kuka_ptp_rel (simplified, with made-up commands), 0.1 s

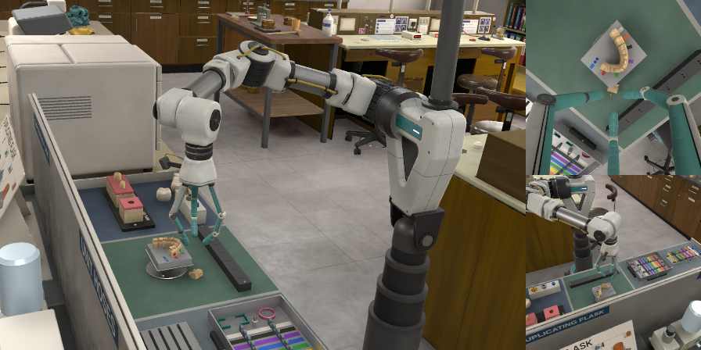R joints 110 12 -112 66 -68 81 27, 619 34 101, 0 0 -100, -93 -37 0, 35, tips 0 -24 199, 21 12 199, -20 12 199. Torso joints 315. Base. Camera 925 1221 784, -33 -86 -39, -94 33 8

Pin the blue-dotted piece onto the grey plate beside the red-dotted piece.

PTP_REL {A1 -0.90, A2 0.09, A3 -0.19, A4 0.35, A5 -0.63, A6 -0.87, A7 -1.03}
